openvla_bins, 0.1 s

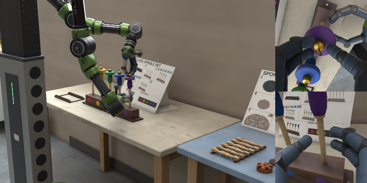R -62 21 2183, 49 -23 84, 87 13 -47, 28, tips 0 -23 146, 12 22 146, -12 22 147. L -47 -102 2179, 2 96 29, -58 25 -78, 18, tips 0 17 144, 12 -17 146, -12 -18 146. Base. Camera 740, 0 -96 -26

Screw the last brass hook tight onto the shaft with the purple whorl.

128 128 128 128 128 128 55 128 128 128 128 128 128 128 128 128 128 120 126 128 128 128 45 128 129 129 128 128 128 128 128 128 128 128 128
